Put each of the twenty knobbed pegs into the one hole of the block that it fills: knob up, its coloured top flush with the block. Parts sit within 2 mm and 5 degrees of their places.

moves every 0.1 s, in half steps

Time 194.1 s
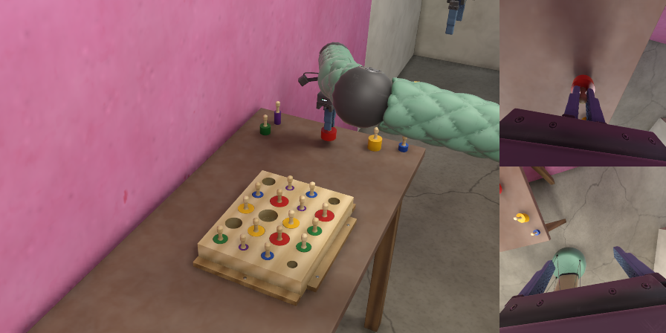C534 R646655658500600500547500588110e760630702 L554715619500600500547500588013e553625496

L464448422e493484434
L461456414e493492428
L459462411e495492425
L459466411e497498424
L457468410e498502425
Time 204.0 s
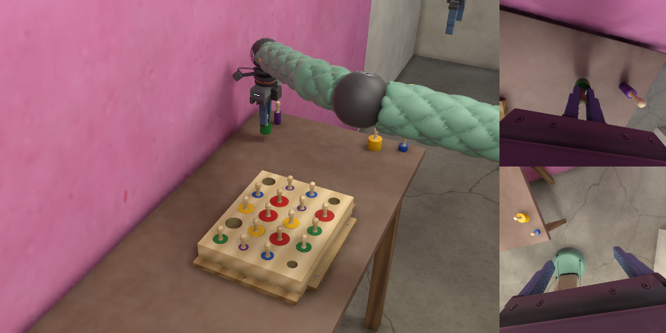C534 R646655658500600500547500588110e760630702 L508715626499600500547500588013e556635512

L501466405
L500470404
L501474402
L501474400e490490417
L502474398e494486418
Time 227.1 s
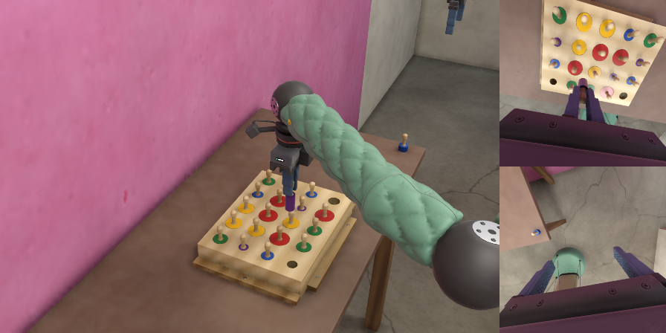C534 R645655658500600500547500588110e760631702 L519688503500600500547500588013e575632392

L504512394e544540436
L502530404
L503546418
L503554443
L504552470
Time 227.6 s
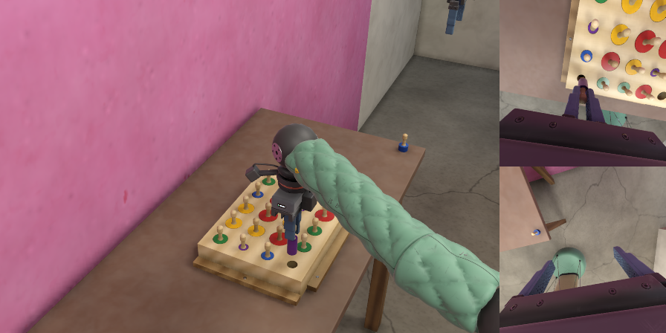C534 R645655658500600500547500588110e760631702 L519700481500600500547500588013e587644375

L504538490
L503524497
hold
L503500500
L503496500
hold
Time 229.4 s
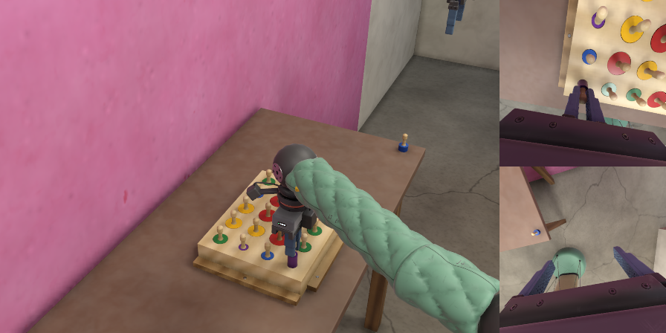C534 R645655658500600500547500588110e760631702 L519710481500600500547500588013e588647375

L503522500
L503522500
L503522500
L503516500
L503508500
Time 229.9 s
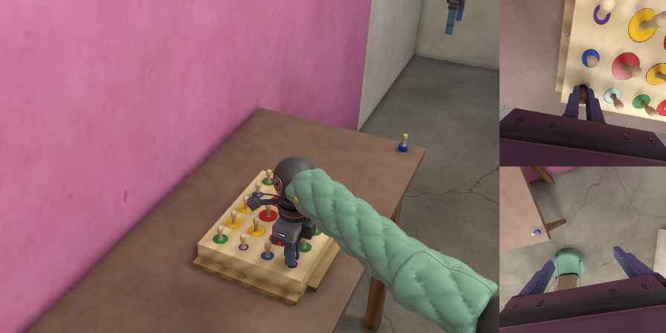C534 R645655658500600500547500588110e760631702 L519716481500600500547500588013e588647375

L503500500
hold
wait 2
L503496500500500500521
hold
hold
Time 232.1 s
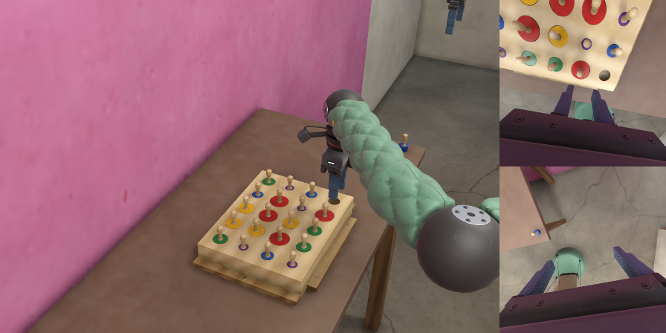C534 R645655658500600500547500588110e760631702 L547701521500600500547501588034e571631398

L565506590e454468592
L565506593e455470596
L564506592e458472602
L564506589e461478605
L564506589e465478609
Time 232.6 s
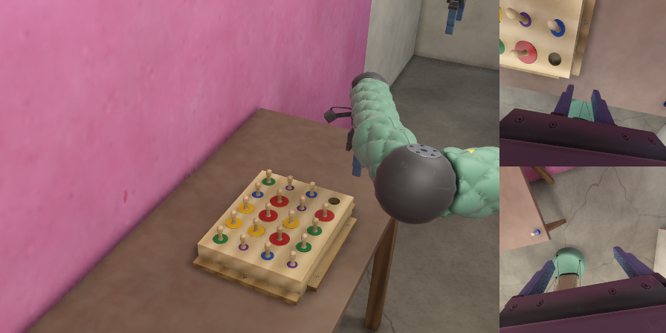C534 R645655658500600500547500588110e760631702 L566704549500600499547501588034e560623424

L564506589e469480610
L565506590e472484616
L563506587e478486616
L563508590e482490620
L563508590e488492623
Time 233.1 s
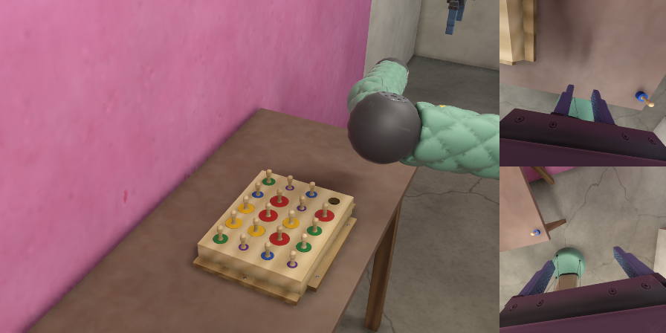C534 R646655658500600500547500588110e760631702 L583707575500600499547501588034e554617454

L563508587e492498619
L564510589e496502620
L563512587e502508620
L564512589e508508620
L561516586e512512616
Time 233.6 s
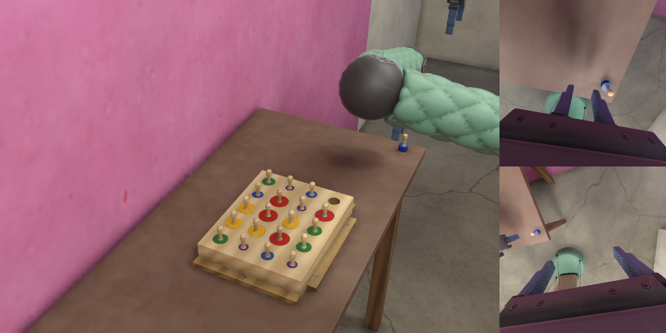C534 R646655658500600500547500588110e760631702 L601711600500600499547501588034e554615487

L550516572e512516596
L541516555e512518579
L528518534
L516516518
L507508507
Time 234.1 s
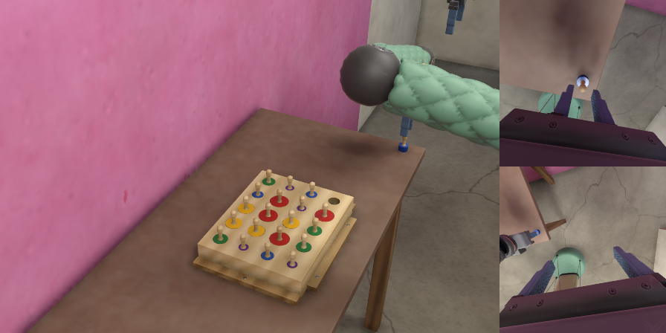C534 R646655658500600500547500588110e759631702 L609716612500600499547501588034e557618505

hold
hold
L500496497
hold
hold
L499498496
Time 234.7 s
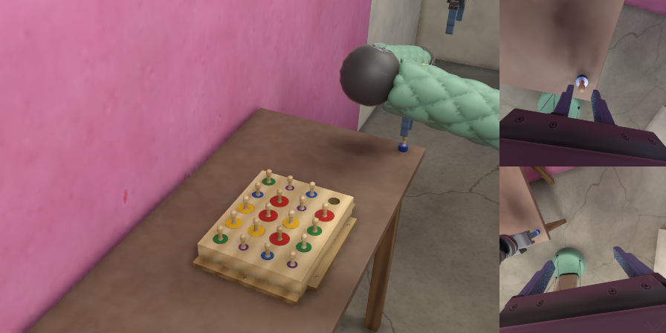C534 R646655658500600500547500588110e760631702 L609716612500600500547500588034e557618505

L497498494
hold
hold
hold
L500518497
L500538497
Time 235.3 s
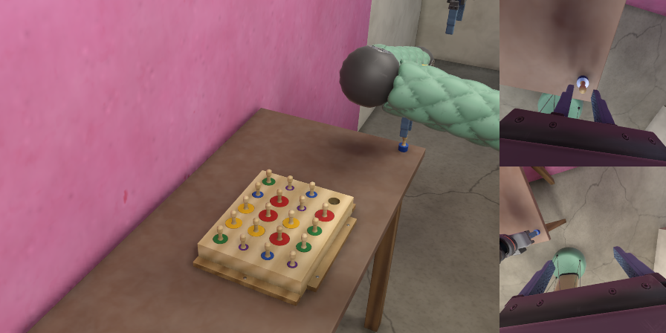C534 R646655658500600500547500588110e759631702 L609718612500600500547500588034e557619505

L500540497
L500528497e500520517
L500512497
hold
hold
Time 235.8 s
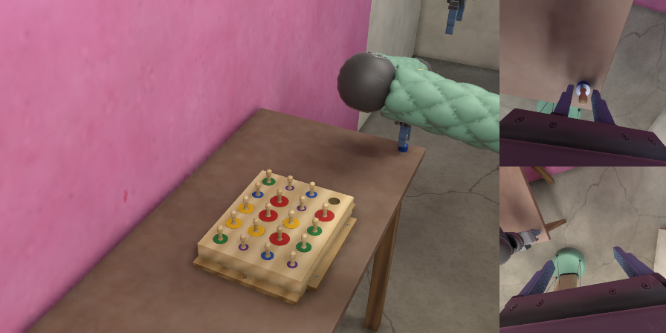C534 R646655658500600500547500588110e760630702 L609725612500600500547500588034e557623506

L501498499500500500466
hold
hold
hold
hold
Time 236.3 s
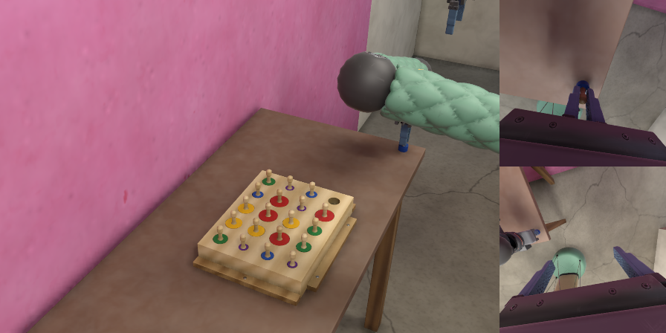C534 R646655658500600500547500588110e759630702 L609725612500600499547501588012e557623507

hold
L497490492
L491478486
L479468470
L463464449
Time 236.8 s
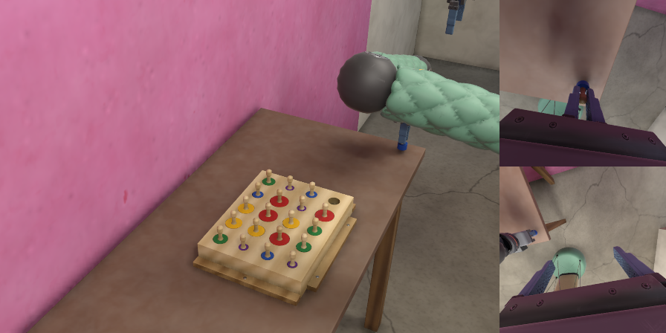C534 R646655658500600500547500588110e759630702 L607721609500600500547500588013e556621502

L447466431e486492418
L442470422e488490412
L439472420e490496405
L440474421e493502408
L436476420e495506402
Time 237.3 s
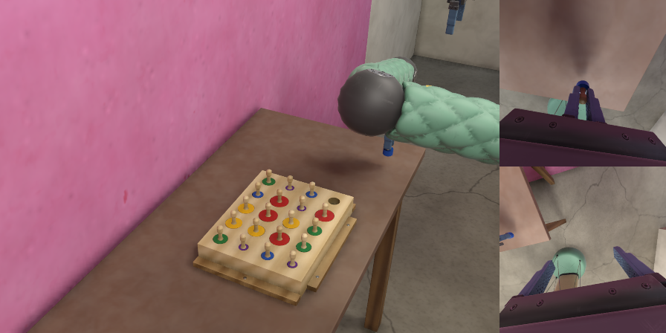C534 R646655658500600500547500588110e760631702 L590713588500600500547500588013e553618474

L437476418e500506404
L437478415e502510401
L437478418e507510408
L436480420e510512411
L437482418e514514412
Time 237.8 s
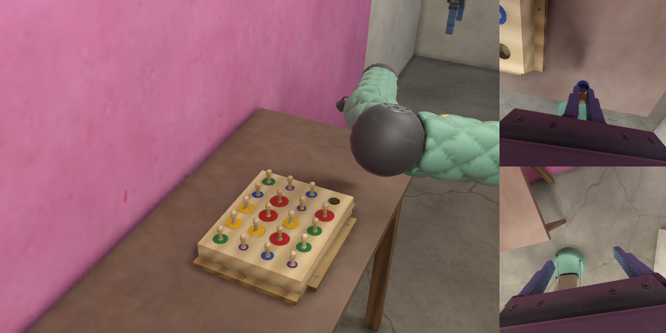C534 R646655658500600500547500588110e760631702 L573708566500600500547500588013e555619446

L436484417e517516412
L437486418e518518419
L437490418e520522424
L439496420e520528429
L445506428e518526439
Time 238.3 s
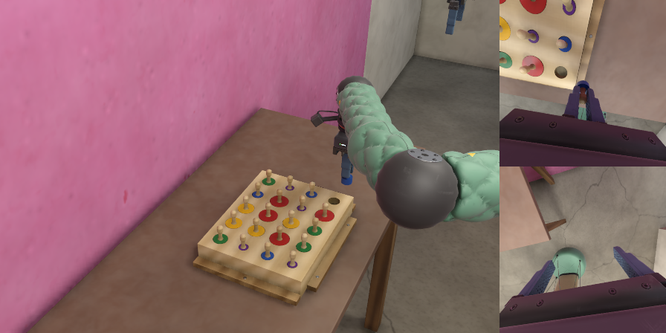C534 R646655658500600500547500588110e760631702 L555705544500600500547500588013e561625419

L459516445e511520466
L472520463e506516477
L487518482e499514496
L497514494e494506509
hold
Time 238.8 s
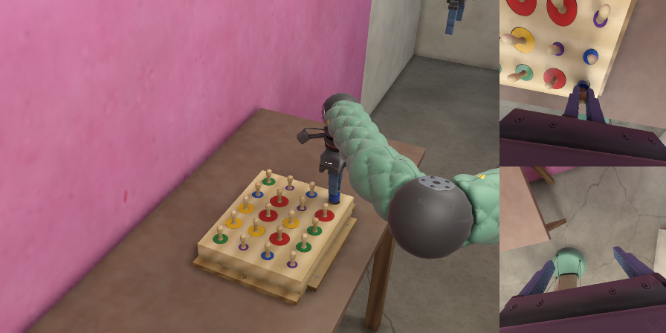C534 R645655658500600500547500588110e760631702 L548711535500600500547500588013e564629412

hold
hold
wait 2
L504496501
hold
L504498501
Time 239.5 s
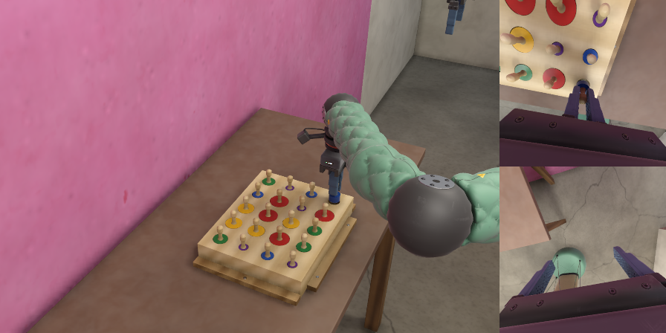C534 R645655658500600500547500588110e760631702 L548711535500600500547500588013e564628412

hold
hold
hold
L500502500
L500510500
L501518499
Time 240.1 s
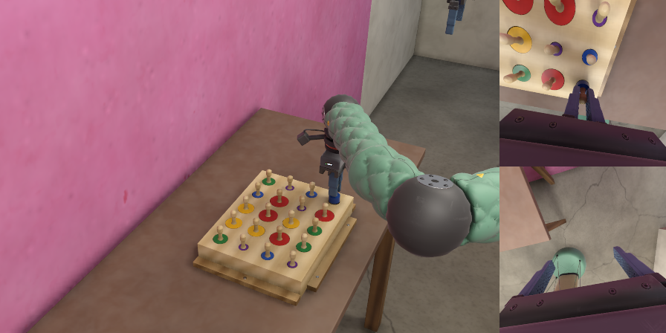C534 R645655658500600500547500588110e760631702 L548712535500600500547500588013e563629413

L501520499
L501516499
L503508500
L503502500
hold
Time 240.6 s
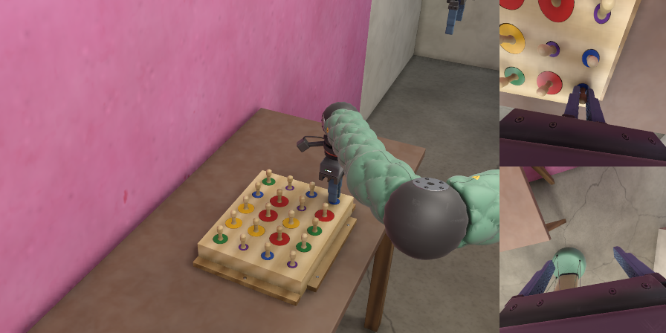C534 R645655658500600500547500588110e760631702 L548716535500600500547500588013e563631413

hold
L501498499500500500521
hold
hold
hold
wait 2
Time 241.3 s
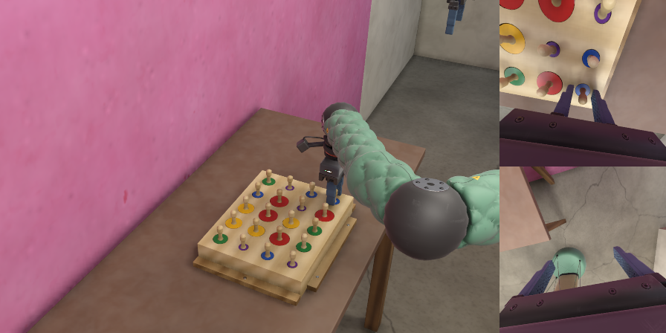C534 R645655658500600500547500588110e760631702 L548716535500600500547500588034e563631413

L503486500
L503466500
L503442492e506482494
L504422479e513482482
L506412460500500500536e521486465
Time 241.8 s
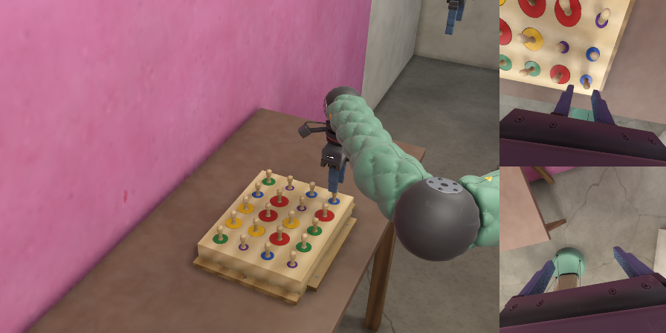C534 R645655658500600500547500588110e760631702 L548703532500600500547500588034e565628409

L507414445e528494452
L507418436e532498445
L507420431
L507428436
L505442443
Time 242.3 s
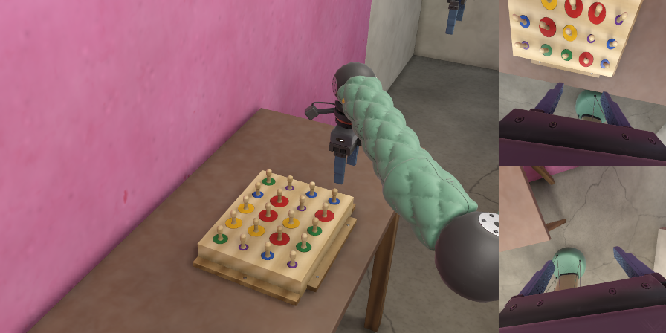C534 R646655658500600500547500588110e760631702 L550682515500600500547500588070e575629392

L505456458
L504466470
L504478482
L504490493
hold
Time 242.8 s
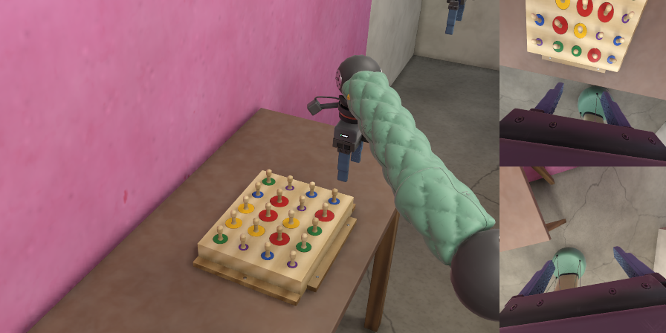C534 R645655658500600500547500588110e760631702 L550676509500600500547500588070e579632386

hold
hold
hold
hold
hold
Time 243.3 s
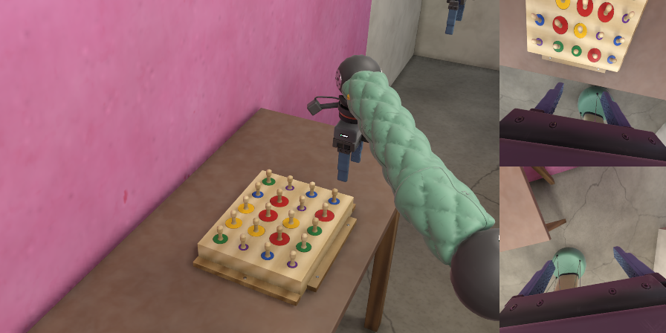C534 R645655658500600500547500588110e759631702 L550676509500600500547500588070e579631386

hold
hold
hold
hold
hold
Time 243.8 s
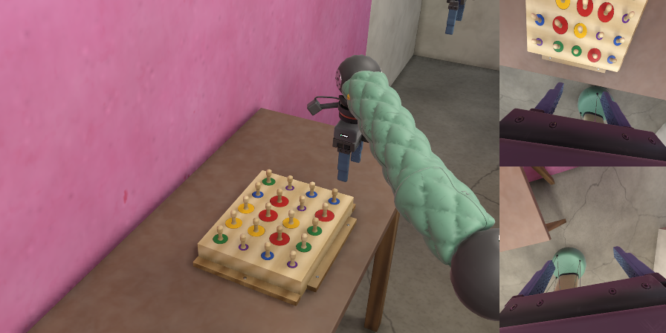C534 R645655658500600500547500588110e760631702 L550676509500600500547500588070e579631386

done
